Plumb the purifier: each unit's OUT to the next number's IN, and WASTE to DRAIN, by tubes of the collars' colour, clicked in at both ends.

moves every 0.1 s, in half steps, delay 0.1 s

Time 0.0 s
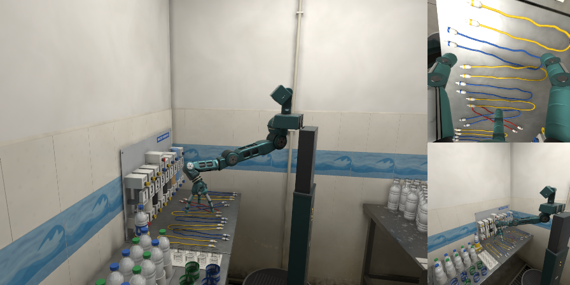C512 R480678618500600500411500545148t500416653i573542653m427542653e525611649

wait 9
R502502500500502500500
R507514493500512498500t500506500i495497500m505497500
R516528486499524494500t500512500i490494500m510494500
R530540482499538492500t500511500i490494500m510494500
R544546483499548490500t500509500i491495500m509495500
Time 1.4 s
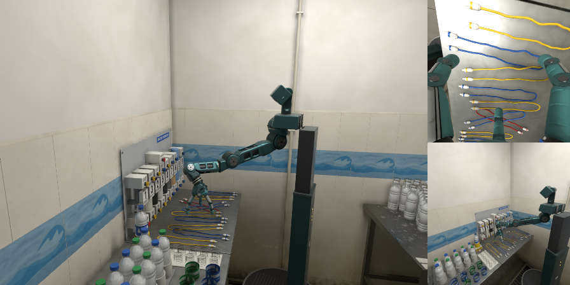C512 R482682616502600500416502555134t500425653i565538653m435538653e528620650

R561542491497550488500t500506500i491495500m509495500
R572530497497548488500t500505500i491495500m509495500
R571522506497540490500t500505500i491495500m509495500
R559516507497530492500t500507500i491495500m509495500
R539512507497518494500t500508500i491495500m509495500
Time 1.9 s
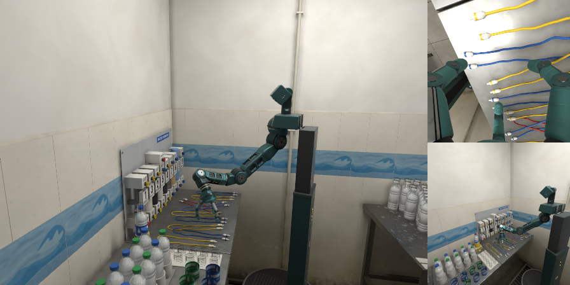C512 R498690614510599495445510583107t500435653i552530653m448530653e544648656

R517506504500508498500t500508500i490494500m510494500
Rt500508500i490494499m510494499
Rt500508500i490494494m510494494
Rt500508500i490494489m511494489
Rt500509499i489494485m511494485
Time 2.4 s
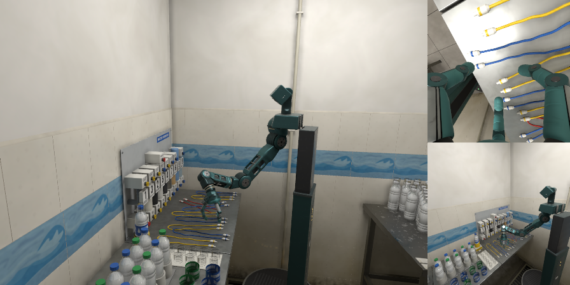C512 R502691615511599494450511586074t500448653i536521649m464521649e546650657

Rt500512493i490494489m510494489
Rt500512489i491495495m509495495 B501500502
Rt500511487i493496499m507496499 B508500511
Rt500512490 B521500527
Rt500509494 B535501545
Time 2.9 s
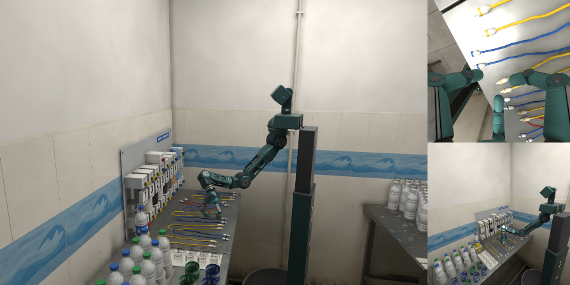C512 R501691613511599494448511585040t500466640i522513637m478513637e544650656

R494504501t500507498 B546502560
Rt500505500 B553503568
Rt500495502i496497497m504498497 B555503569
R498500498t500502500i499500500m500500499 B553503566
B546503559
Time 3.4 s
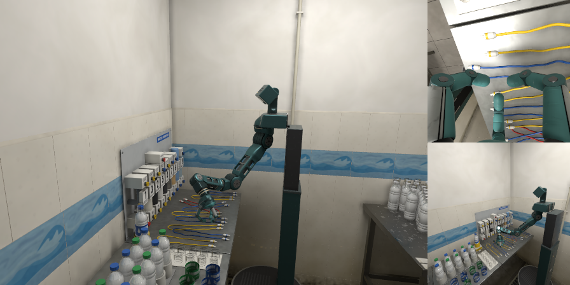C512 R492692598513599496431511572031t500472638i519511636m481511636e525650648

Rm498501501 B535502545
R504500501 B520501526
hold
R503498505
hold
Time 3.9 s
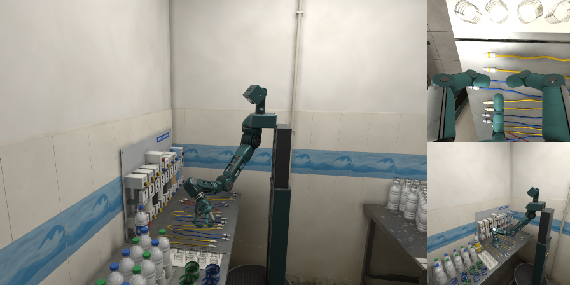C512 R490692588513599498424511563030t500476637i520511637m480512636e518650644

R502498500
hold
hold
hold
hold
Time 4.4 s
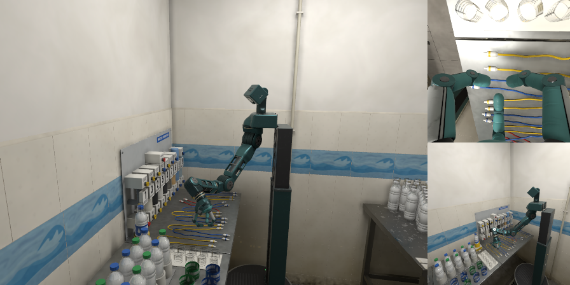C512 R490692589513599498424511564030t500476637i520511637m480512636e518650644

hold
hold
R520520513501510496500
R537538527501520494500
R546554531501522494500
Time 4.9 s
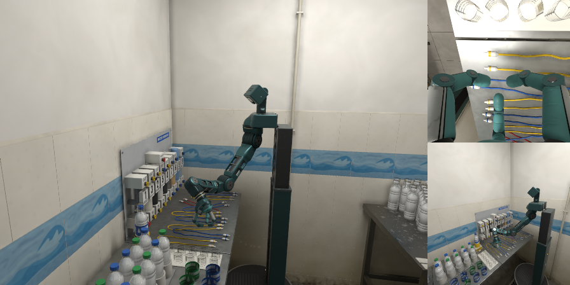C512 R493694590514599498427512567030t500476637i520511637m480512636e522655647

R541552526499516496500
R525536514501510496500
R509516504500504498500
hold
hold
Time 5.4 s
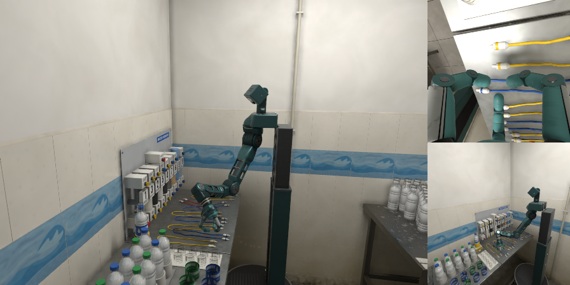C512 R500703595517599497434514574030t500476637i520511637m480512636e527660652

R497522497
R497544493500502500500
R496558489
R496558489500502500500
R496550491
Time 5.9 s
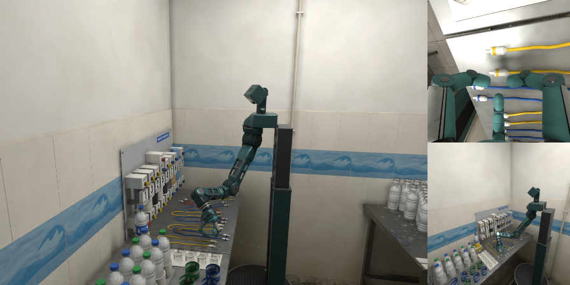C512 R499712593517598497435514575030t500476637i520511637m480512636e527660652

R499538496
R500524500
R500514500
R500508500
R500502500
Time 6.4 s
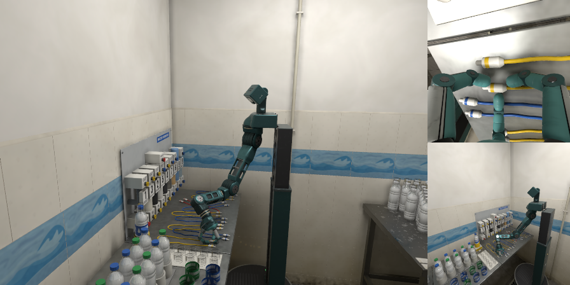C512 R499719592517598497435514575030t500476637i520511637m480512636e527659651

hold
hold
Rt500505500i496498500m504498501
R500502500
Rt500505500i496497500m504498500
Rt500504500i496498500m505497500
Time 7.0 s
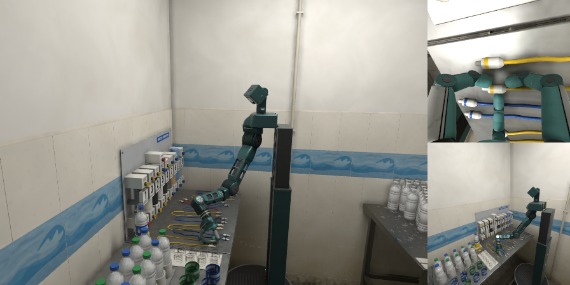C512 R499720592517598497435514575022t500481637i516509636m483510637e527659651

Rt500504499i496498500m505497499
Rt500499499i496498500m500500499
Rt500504497i495497497m506496496
Rt500510493i486492490m515491489
Rt500516489i480488482m523487481
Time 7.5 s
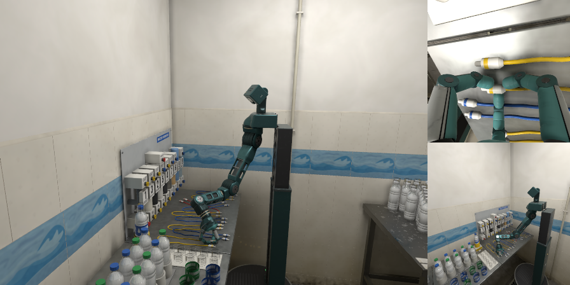C512 R499720592517598497435514575017t500483636i513508636m484509637e527659651

Rt500516488i479488481m524486479
Rt500515489m525486479
R500500500m526485480
R500502500t500514489i481489483
Rt500514489
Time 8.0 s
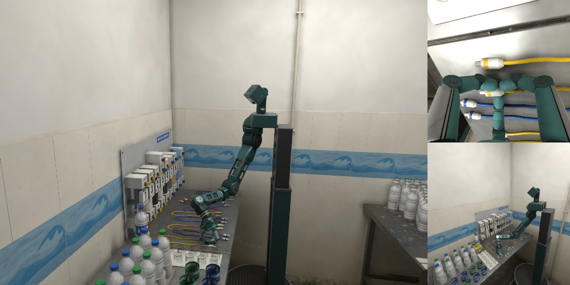C512 R499720592517598497435514575011t500489635i509505634m484510636e527659651

R500502500
hold
hold
hold
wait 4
R486478499499496506500
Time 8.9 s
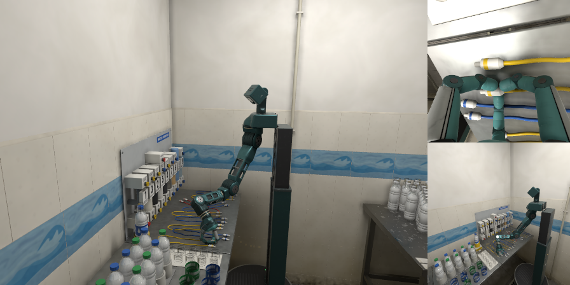C512 R499720592517598496435514575011t500489635i509505634m483510636e527659651

R470452497495492511500
R447424498491486521500
R430412502489480528500t500513489i482490484m525485481
R413416511485476538500t500509492i486492489m521488486
R405430521482472543500
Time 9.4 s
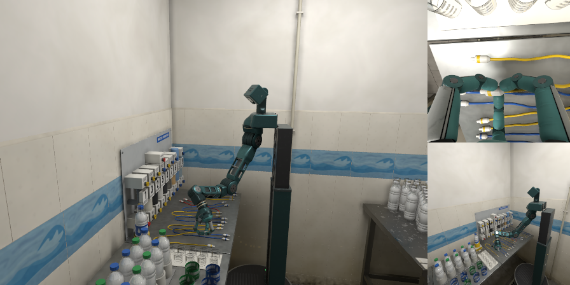C512 R484703592497599489424505565011t500489635i509505634m483510636e523657651

R403454531479468546500
R403476537481464549500
R415496540482460549500
R425500538484458550500
R440502539488458551500
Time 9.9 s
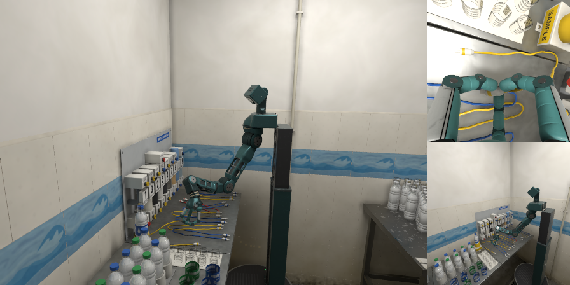C512 R460696601464587467410477538011t500489635i509505635m483510637e520659659

R450496540493458550500
R463494537497456549500
R470490534501454549500
R481488530505454548500
R488486526510452545500
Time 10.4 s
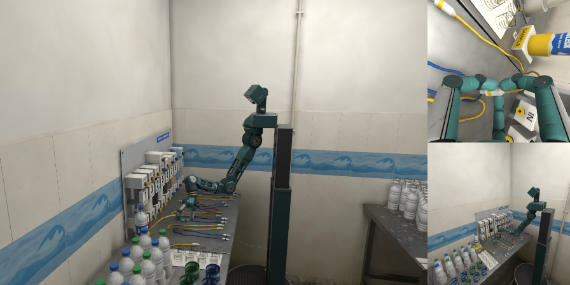C512 R450694610447567447420440504011t500489635i509505635m483510637e524664667

R494488519515452542500
R497492514519452541500
R498494508522450538500
R499496504527450535500t500510492i485491488m523487485
R500500500530450531500t500512490i483490485m524486482
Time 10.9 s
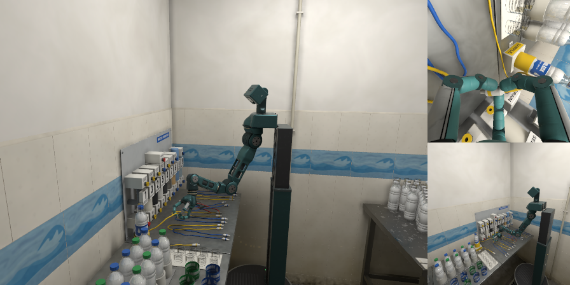C512 R449692613452559436452421462011t500489635i509505635m483510637e526665668

R499504496532450530500t500514489i481489483m526485480
R497506495535450527500t500515488i480489482m527484478
R497506497537450525500
R496508501540452522500m528484478
R493508504541454520500
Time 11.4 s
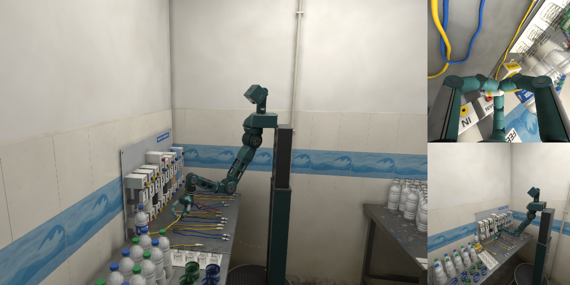C512 R449693613466570438495433426010t500490635i509505635m483510637e524663664

R488506509543456518500
R480506514547458519500
R466508521549458518500
R451510526550460516500
R428516535550462514500
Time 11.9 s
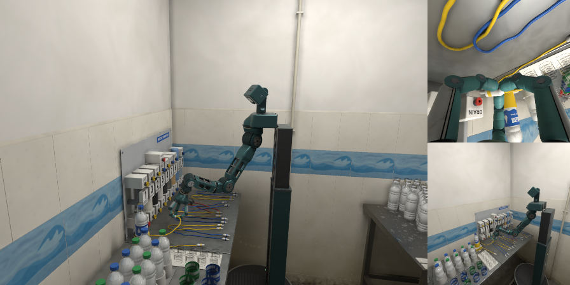C512 R442696618474588460534470411010t500490635i509505635m483510637e518657658

R413522537548464513500
R420522535537470509500
R442518528523478505500
R470510516
R490502506
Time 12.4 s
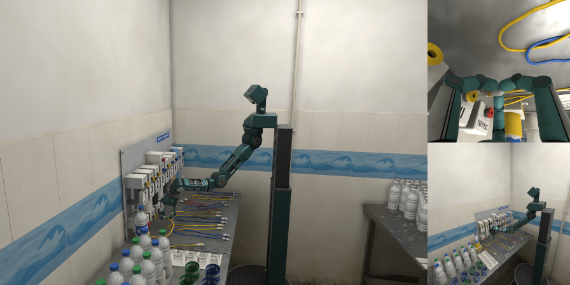C512 R426701626476595480556497417010t500490635i509505635m483510637e508648654

Rt500511491i484491486m525486483
Rt500509492i486492488m523487485
hold
Rt500510492
hold
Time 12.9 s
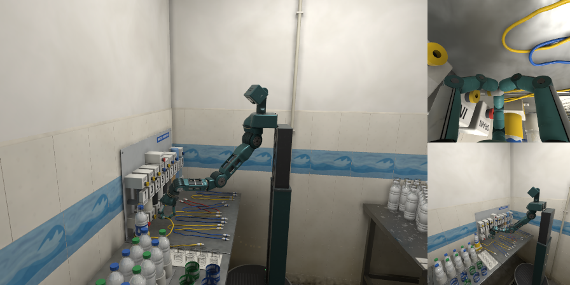C512 R425701626475595480556497417010t500490636i509505635m483510638e508648654

R500500500
hold
hold
hold
hold
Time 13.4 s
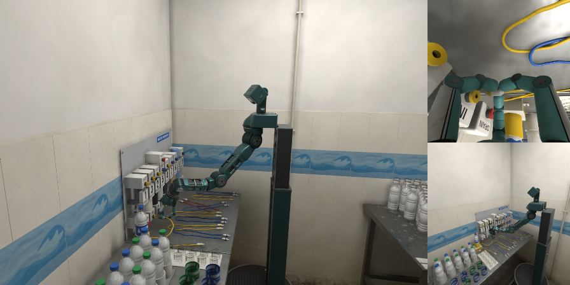C512 R425701626475595480556497417010t500490636i508505635m483510638e508648654

hold
hold
hold
R491498494501498502500
R482494488
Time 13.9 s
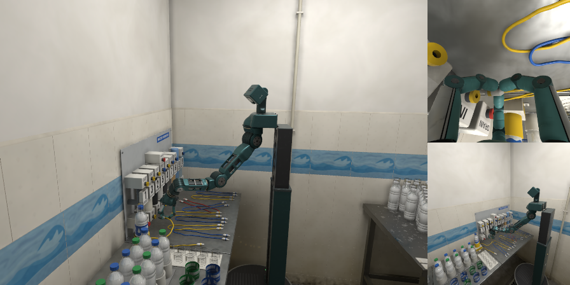C512 R425701626475595480556497417010t500490636i508505635m483510638e508647654

R480494489
R484498496500498500500
R489500502
R491496504
R489494504
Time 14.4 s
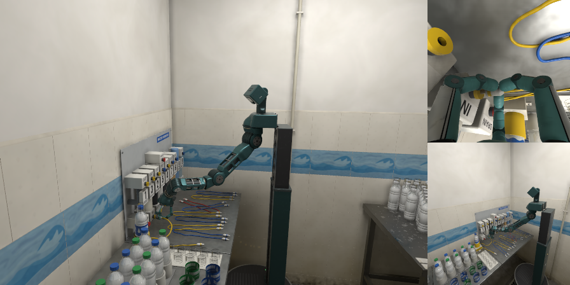C512 R421700625475595480557498418010t500490636i509505635m483510638e504643653

R485494505t500511491i484491486m526485481
R487494503t500513489i482489483m528484478
Rt500514487i480488481m529483475
R491494502
Rt500514487
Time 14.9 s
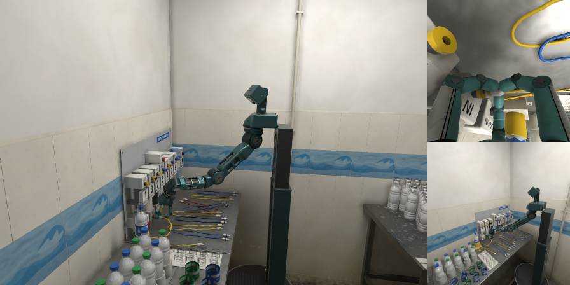C512 R420700625475595480557498418009t500491635i508505635m483510638e503642653

hold
hold
hold
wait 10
R487494503
R480494506
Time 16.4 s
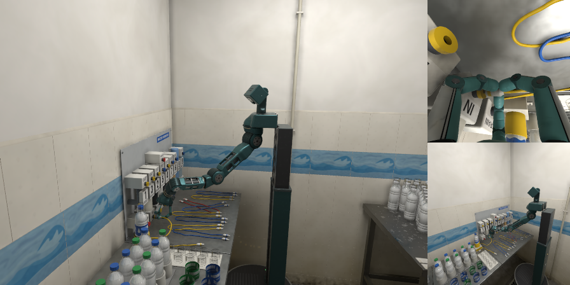C512 R420700625475595480557498418009t500491635i508505635m482510638e503642653

R474492506
R468492507
R468492507
R470490507
hold
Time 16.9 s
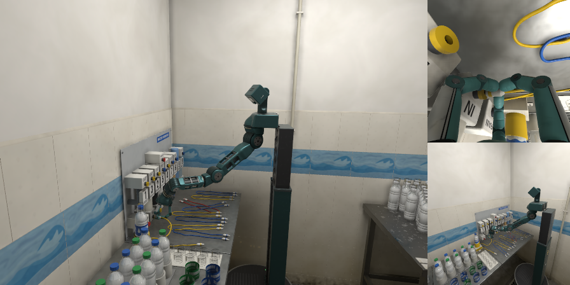C512 R420700625476595480558498418009t500491635i508505635m482510638e501639652

R472490508
hold
hold
R485494505
R491496502
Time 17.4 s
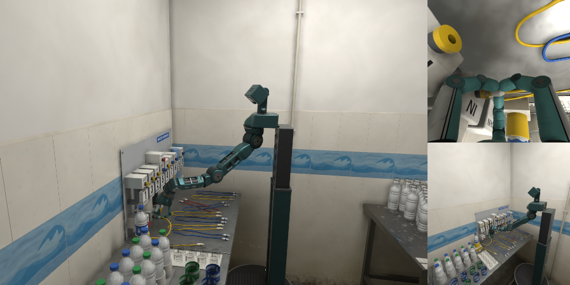C512 R419700626475595481557498418009t500491636i508505635m482510638e501640652

R500498502
R504500499
R506500499
hold
R504500499
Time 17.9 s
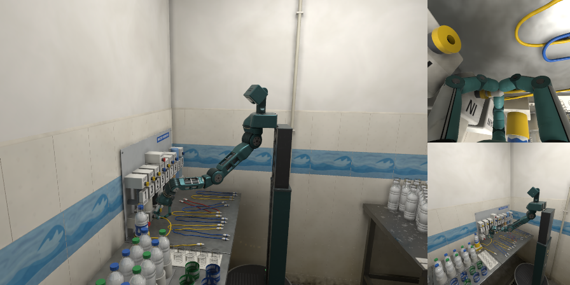C512 R419700625474594480557498418009t500491635i507504635m482510638e503642653

hold
hold
Rt500514488m530483476
R502500498t500508492i487493488m523487483
R503500497t500495499i501501497m509495493
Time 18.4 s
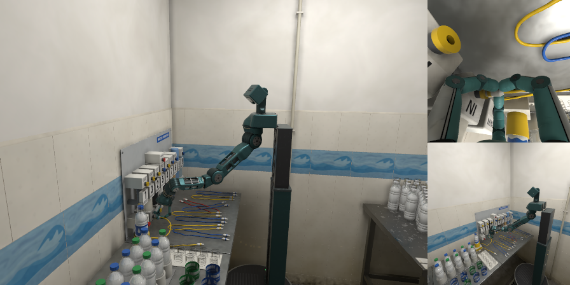C512 R419700625474595480557498418009t500491635i507504635m482510638e503641653

Rt500486502i511507501m499501498
R501500496t500485503i513508502m497502499
R500498498502500500500t500486502i514508503m497502499
R498492500t500490501i511506503
R497488503t500493499i504503501
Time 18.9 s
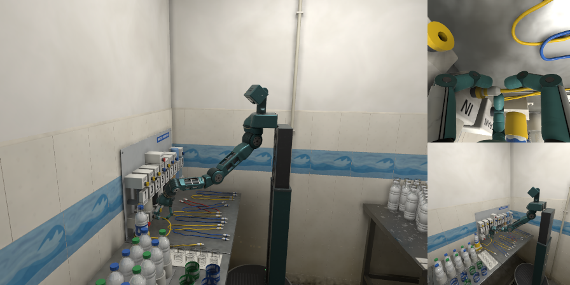C512 R420700624474595481557499418031t500476637i521512636m480512636e503641652

R501482506i499499500
R506476508
R517472506t500499500m501500500
R528472504t500502500
R522482501t500505500
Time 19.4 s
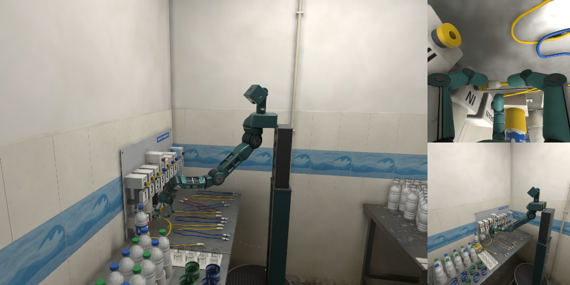C512 R422695625474595481557499418035t500472636i521512637m479512636e506645653

R511492498
hold
Ri499500500
hold
hold
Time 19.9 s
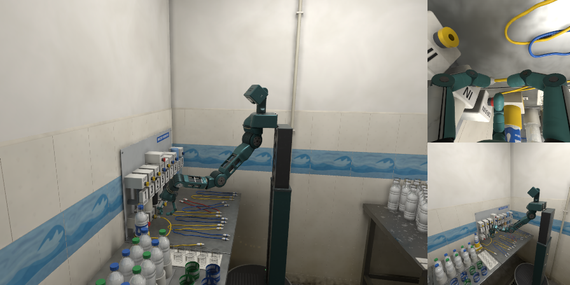C512 R425693625474595481557499418031t500476636i521512637m480512636e507646653

R525498491493510503500
R554498480487524505500
R586500466480540508500
R600502459473550508500
R599510461470556505500
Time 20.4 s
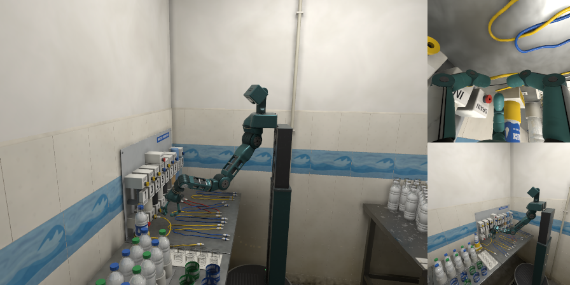C512 R437693620466591476540491409030t500476636i520512636m480512636e519656653

R587518469470554505500
R564520480475546502500
R541516491481532502500
R517508496490516500500
hold
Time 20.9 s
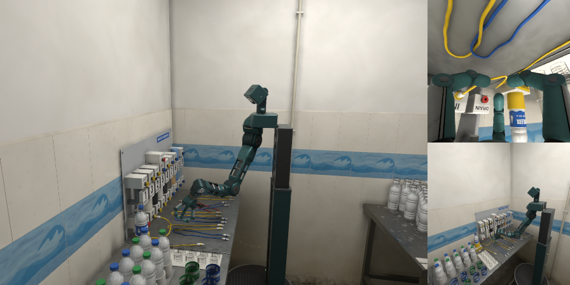C512 R454696614452584473504472404030t500476636i520512636m480512636e530662654

hold
hold
hold
R500492500e500492500
R500478500e500478500
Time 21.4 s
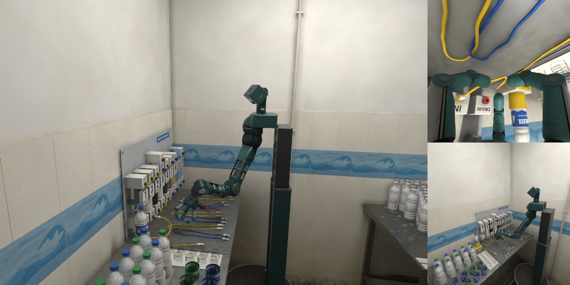C512 R454696614452584473503471404030t500476636i520512636m480512636e529662654

R500462500e500464500
R500450500e500456500
R500444500e499454498
R500450500e498456500
R500456500e500458500
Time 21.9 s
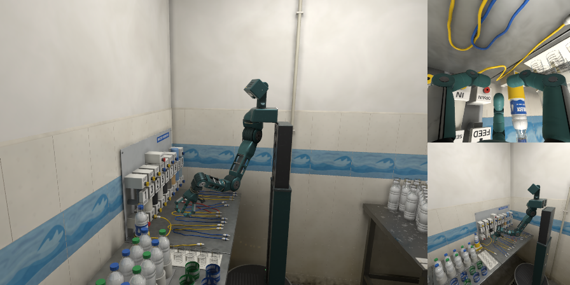C512 R454684613452584473503471404030t500476636i520512636m480512636e529651653

R500460500e502458500
R500460500e502458500
R500458500e502458500
R500458500e502458500
R500458500e500458500
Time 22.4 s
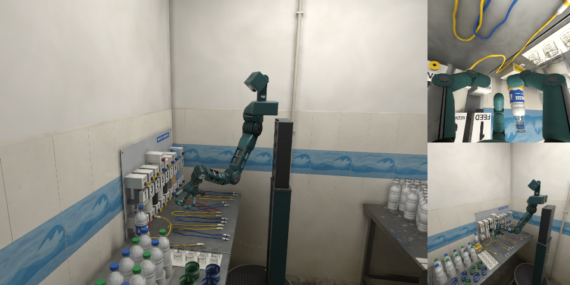C512 R454673613452584473503471404030t500476636i520512636m480512636e529640653

R500460502e502458500
R500468502e503458503
R500482500e503472503
hold
hold
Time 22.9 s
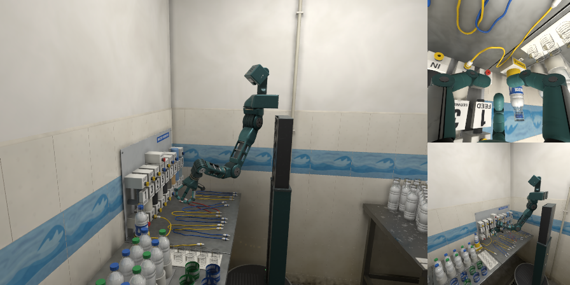C512 R454667614452584473503471404030t500476636i520512636m480512636e529632654

hold
R500498500
hold
R510506500496510501500
R522514501487522501500
R536526502480534499500
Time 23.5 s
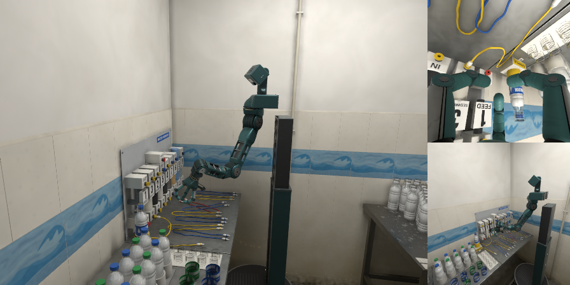C512 R455668613451583474499469405030t500476636i520512636m480512636e531633654

R546536506473544500500
R553544510469552499500
R552548514468556497500
R552548516471556493500
R554546516473556492500
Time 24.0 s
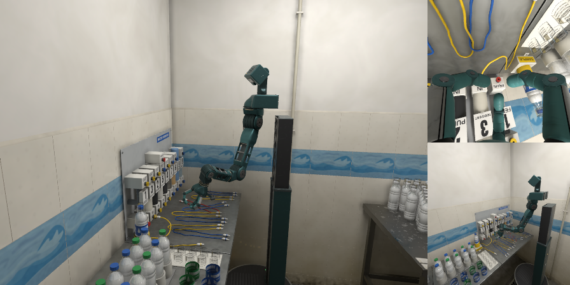C512 R467678616441577477461448424030t500476636i520512636m480512636e541639661

R556542515476556490500
R560538514476558488500
R562532514478558487500
R564526515481558485500
R566518515481558485500
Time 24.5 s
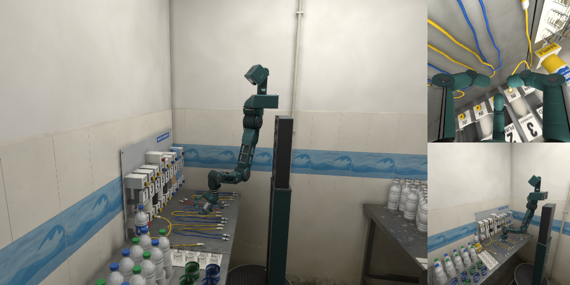C512 R482688619440579492427441465030t500476636i520512636m480512636e548642667

R566512515483558486500
R568506516483558484500
R568500518484558480500
R566506525487558476500
R564518533492558473500
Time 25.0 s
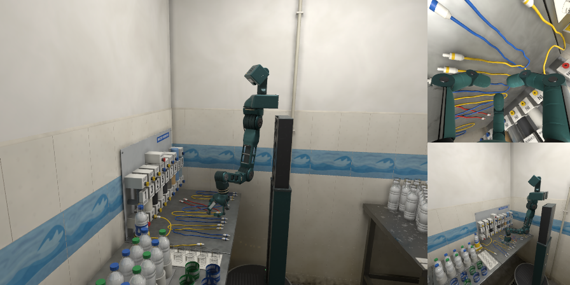C512 R500690624452587507414451515030t500476636i520512636m480512636e554644673

R556542544496554472500
R546564552501550469500
R533568551504540472500
R522554540504526481500
R511532523502512490500
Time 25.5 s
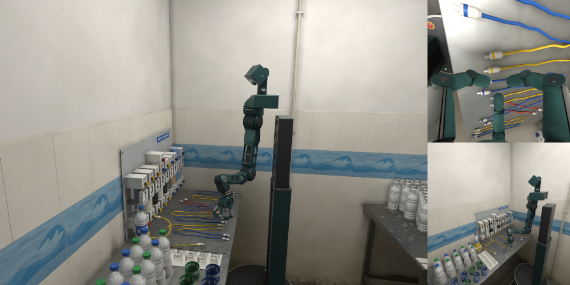C512 R513703635481596522420472552030t500476636i520512636m480512636e557645678

R504514509501504496500
hold
hold
hold
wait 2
R498498500
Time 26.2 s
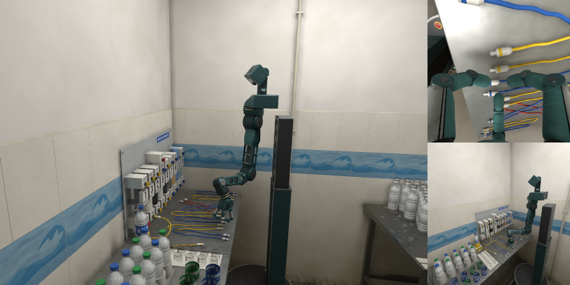C512 R514706637484596523420474555030t500476636i520512636m480512636e558645679

hold
hold
hold
R494512501494502490500
R487524503488504483500
R483530504487506478500
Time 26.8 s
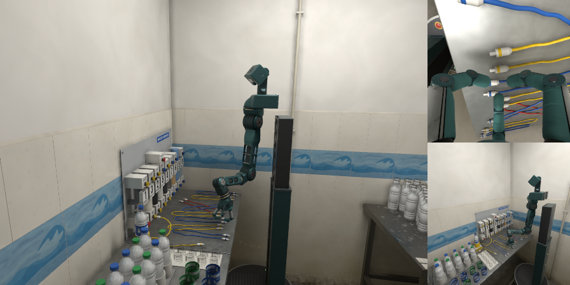C512 R513707637488597520420479556030t500476636i520512636m480512636e556645678

R483528502487506478500
R483528502485506478500
R485528503485504478500
R491530502485504478500
R498530501486504480500
